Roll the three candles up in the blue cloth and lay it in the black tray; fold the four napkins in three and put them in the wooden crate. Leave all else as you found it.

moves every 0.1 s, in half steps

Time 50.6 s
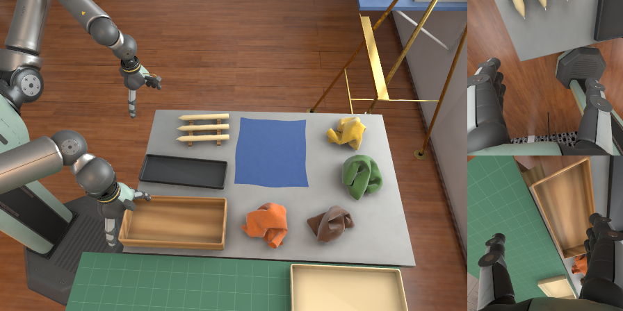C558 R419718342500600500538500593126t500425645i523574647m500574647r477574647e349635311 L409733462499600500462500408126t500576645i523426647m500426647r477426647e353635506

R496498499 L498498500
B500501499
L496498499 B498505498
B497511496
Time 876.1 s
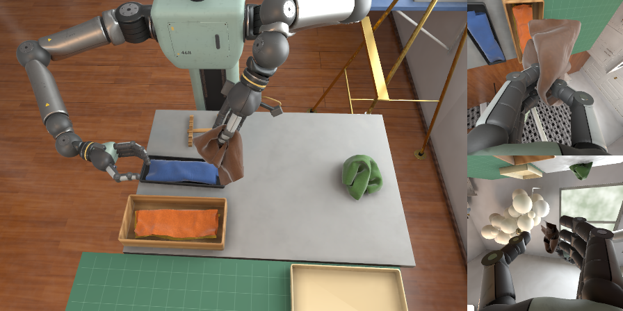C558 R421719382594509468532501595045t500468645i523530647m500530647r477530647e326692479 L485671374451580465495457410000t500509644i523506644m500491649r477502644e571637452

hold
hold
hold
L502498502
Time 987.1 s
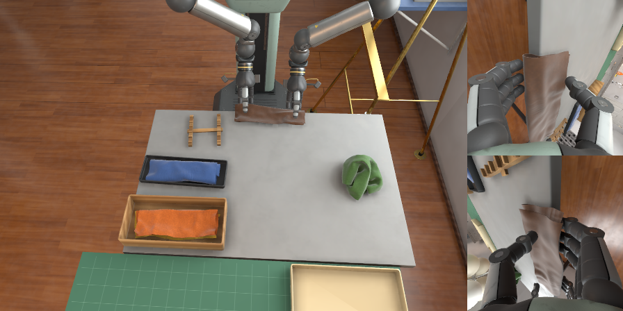C558 R503769479499575433505567574023t500479645i523519647m500520646r477520646e451665513 L551772475492570429495429430064t500541645i523459647m500459647r477459647e620679513

L500490504502500500500i500501500m500501500r500501500
L498492504t500494500i500504500m500504500r500504500
L498492504t500497500i500502500m500502500r500502500
L498492504t500499500i500501500m500501500r500501500
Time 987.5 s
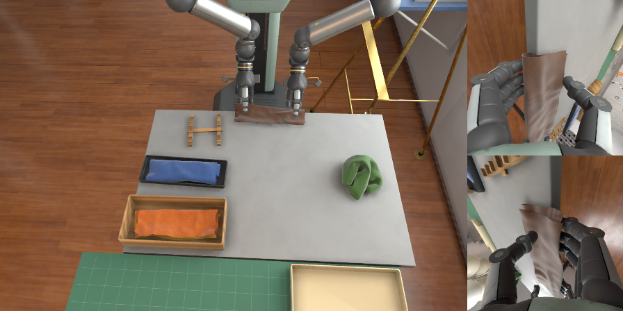C558 R503769479499575433505567574023t500479645i523519647m500520646r477520646e451665513 L551771475492571430495430429056t500537645i523463647m500463647r477463647e620678514

L498494504502500500500t500495500i500503500m500503500r500503500
L498496504t500499500
Lt500496500i500502500
Lt500501500i500501500
hold
Li500501500
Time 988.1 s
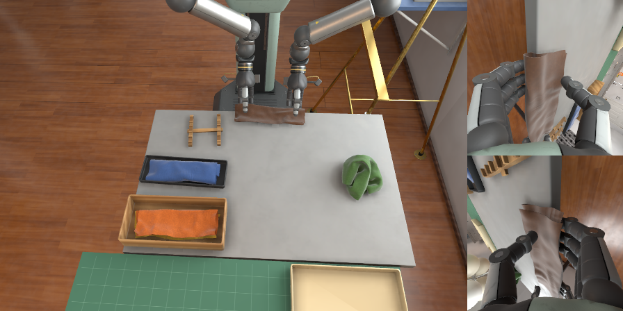C558 R503769479499575433505567574023t500479645i523519647m500520646r477520646e451665513 L551770476492572431495430428052t500535645i523465647m500465647r477465647e620677514

hold
L498496504t500499500m500501500r500501500
L498496506i500502500
L498496506i500501500
L499496508t500498500m500501500r500501500
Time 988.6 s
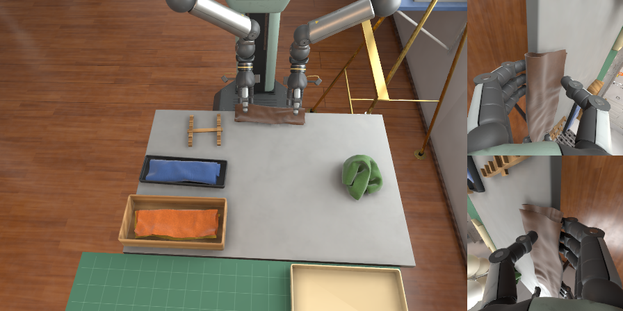C558 R503769479499575433505567574023t500479645i523519647m500520646r477520646e451665513 L551770476492572431495430428051t500535645i523466647m500466647r477466647e620677514

L499494508t500494499i500503499m500503499r500503499
L499494508t500498500i500503500m500503500r500503500
L499496508t500496500
L499496508t500500501i500500501m500500501r500500501
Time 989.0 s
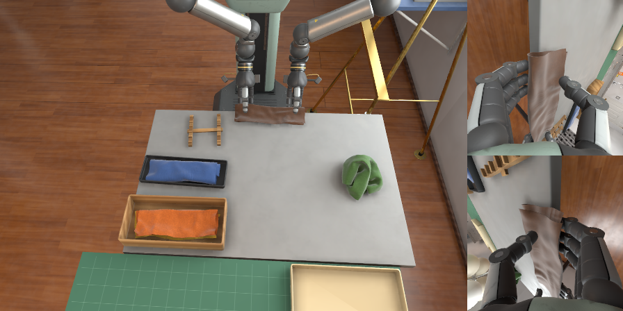C558 R503769479499575433505567574023t500479645i523519647m500520646r477520646e451665513 L551769478492572431495430428045t500531645i523469647m500468647r477469647e620676514

L499496508t500499500i500501500m500501500r500501500
L499494508t500494498i500504499m500504499r500504499
L499494508t500497500i500503500m500503500r500503500
Lt500496500i500505500m500505500r500505500
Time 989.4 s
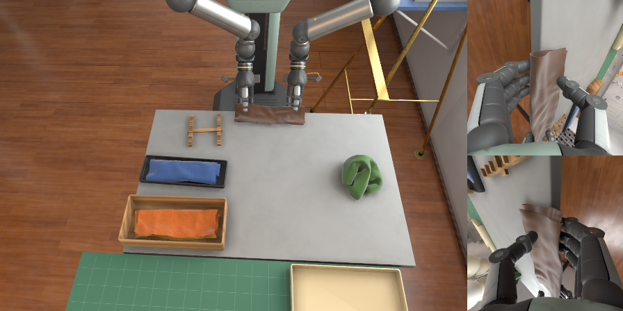C558 R503769479499575433505567574023t500479645i523519647m500520646r477520646e451665513 L551769479492572431495430428039t500528644i523471646m500471646r477471647e619676513

L498500500i500504500m500504500r500505500
L498502498502500500500t500497500i500505500m500505500r500505500
L500500498t500499500i500501500m500501500r500501500
L500500498502500500500t500494498i500503499m500503499r500503499
